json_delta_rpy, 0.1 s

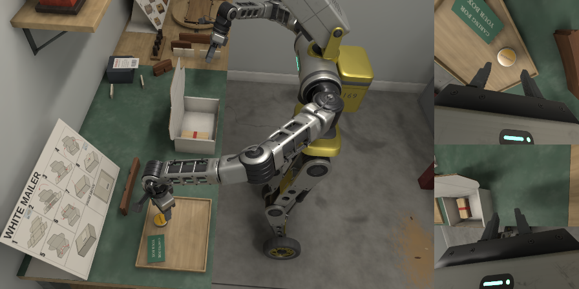R 436 -245 181, 33 32 -89, 8 -95 -31, 34. L 534 436 74, 0 -1 -100, 69 -72 0, 63. Base. Camera 352 977 1082, 1 -64 -77, -100 -6 4

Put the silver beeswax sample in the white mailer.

{"left": {"position": {"x": 0.6, "y": 0.9, "z": -0.1}}}
